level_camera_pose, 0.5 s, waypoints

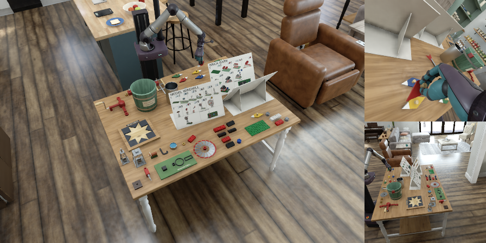R 103 1414 2105, 0 100 0, -22 0 -98, 6, tips 14 37 125, 24 57 126, 6 58 125, -10 40 64, -21 39 58. Base. Camera 1556, -4 72 69, 100 5 0
R526854776500600500478500402006t500500500i500500500m500500500r500500500l500500500 B500500500

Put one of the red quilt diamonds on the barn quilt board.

R526854776500600500478500402000t501504499i499496499m500499500 B611431500
